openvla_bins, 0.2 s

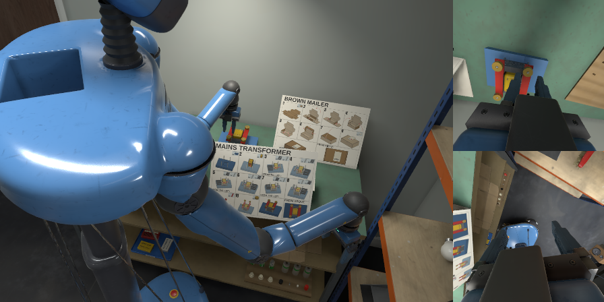R 370 326 1085, -4 76 65, 38 62 -69, 94. L 12 -105 1554, -4 76 65, -98 -17 14, 32. Base. Camera 1936, 4 -76 -65

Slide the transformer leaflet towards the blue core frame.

128 128 128 128 128 128 255 128 128 128 128 128 128 88 120 134 128
